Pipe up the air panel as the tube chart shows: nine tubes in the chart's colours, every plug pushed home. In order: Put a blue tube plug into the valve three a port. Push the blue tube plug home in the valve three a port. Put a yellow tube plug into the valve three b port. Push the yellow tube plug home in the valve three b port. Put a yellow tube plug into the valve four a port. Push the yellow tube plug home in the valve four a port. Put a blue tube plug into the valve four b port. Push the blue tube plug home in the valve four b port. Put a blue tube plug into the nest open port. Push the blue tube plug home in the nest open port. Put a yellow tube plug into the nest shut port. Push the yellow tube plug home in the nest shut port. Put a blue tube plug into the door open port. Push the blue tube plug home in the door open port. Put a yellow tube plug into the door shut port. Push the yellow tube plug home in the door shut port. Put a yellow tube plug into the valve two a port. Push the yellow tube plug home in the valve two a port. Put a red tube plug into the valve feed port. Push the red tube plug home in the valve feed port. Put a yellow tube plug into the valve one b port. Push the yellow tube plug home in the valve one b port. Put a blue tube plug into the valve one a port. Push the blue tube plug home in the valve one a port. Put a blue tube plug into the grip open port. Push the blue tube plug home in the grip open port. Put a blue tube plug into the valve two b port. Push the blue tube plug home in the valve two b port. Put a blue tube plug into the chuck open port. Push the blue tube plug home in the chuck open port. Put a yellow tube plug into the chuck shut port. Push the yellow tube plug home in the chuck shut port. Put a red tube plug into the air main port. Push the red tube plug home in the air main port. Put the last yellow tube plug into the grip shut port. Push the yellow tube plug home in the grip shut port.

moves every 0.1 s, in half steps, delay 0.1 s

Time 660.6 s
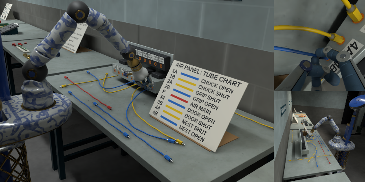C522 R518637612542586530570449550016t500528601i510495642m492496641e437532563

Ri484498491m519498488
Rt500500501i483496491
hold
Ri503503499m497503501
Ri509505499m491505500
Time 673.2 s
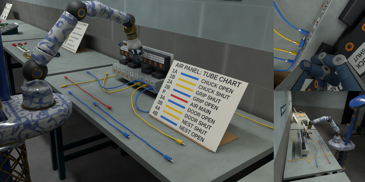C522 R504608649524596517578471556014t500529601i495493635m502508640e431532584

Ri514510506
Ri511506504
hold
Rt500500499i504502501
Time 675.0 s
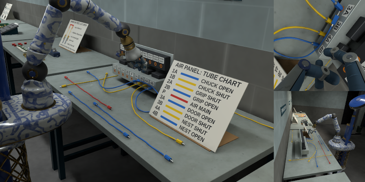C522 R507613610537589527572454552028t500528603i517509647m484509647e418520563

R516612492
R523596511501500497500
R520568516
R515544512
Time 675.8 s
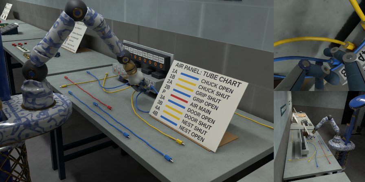C522 R512641608542586530570449550028t500528603i517509647m483509647e435530562

hold
Ri492496500m509496500
Ri487493497m513493497
Ri487493496m513493496
Ri491495496
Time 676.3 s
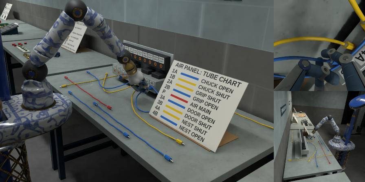C522 R512640608542586530570449550016t500528603i509505646m492505646e435530562

hold
Rm504498498
hold
hold
Rt500500499
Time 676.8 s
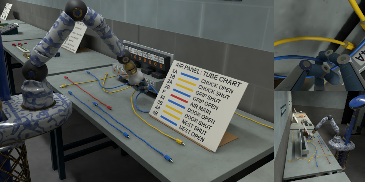C522 R512640608542586530570449550012t500528603i506503645m494503645e435530562

Rt500500498
hold
hold
Rt500500501
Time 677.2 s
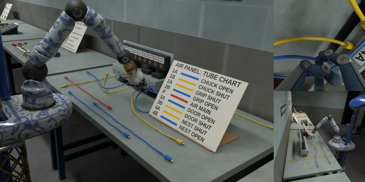C522 R512640608542586530570449550012t500528601i506503645m494503645e435530562

R497498497
R489494491499500503500
R476486485496502506500t500500501
R457472473493502511500
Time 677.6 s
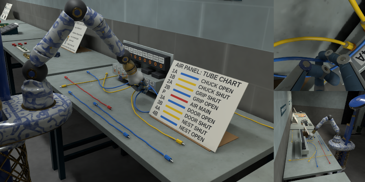C522 R511640607541586530570449550011t500528602i506503645m494503645e434529562

R440462462491504516500
R430454452488504521500t500500499
R429452453486504522500t500500498
R428454451486504522500
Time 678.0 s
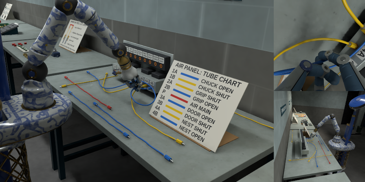C522 R500633600533592523576460551011t500528602i506502644m494503645e423523561

R426454452486504522500
R425454450487504524500t500500501
R426454452487504524500
R423454461485504524500t500500502
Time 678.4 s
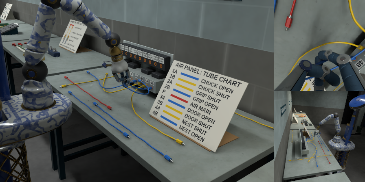C522 R484624589520597514582476552012t500528601i506502644m493502645e409517560

R419452475483508525500t500500501
R418454501488522519500
R417458524495538510500
R422462550498544505500t500500498
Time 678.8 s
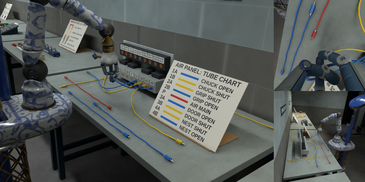C522 R465614585506600503590494543013t500528603i506502644m494505646e391514560

R429468565499546503500
R434470574501546502500
R435472575501546502500
R436472577501544502500t500500501
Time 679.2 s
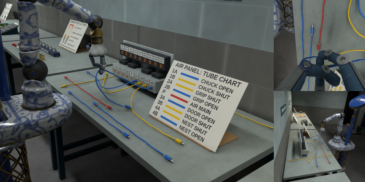C522 R451607598506600500599494512013t500528601i506502644m494506646e382513560

R438474579503544501500
R443478581503542501500t500500501
R447486586503540501500t500500501
R456494592501536502500
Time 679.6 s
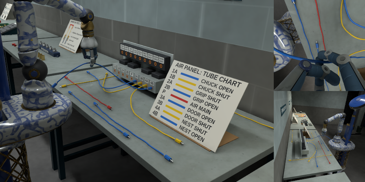C522 R439603612506600498599494485012t500529602i506501644m493504645e380514560

R463500593501530502500
R466504597503526501500t500500499
R469508600503524501500
R472510601502524499500e583518545
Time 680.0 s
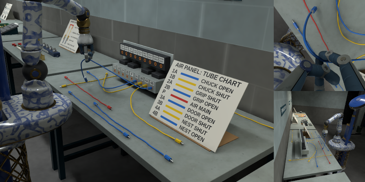C522 R431602631505600497593494462012t500529602i506504645m494504645e391514565

R473510600502524499500
R473510598503524501500
R473512598503524501500t500500501
R475516598502526499500
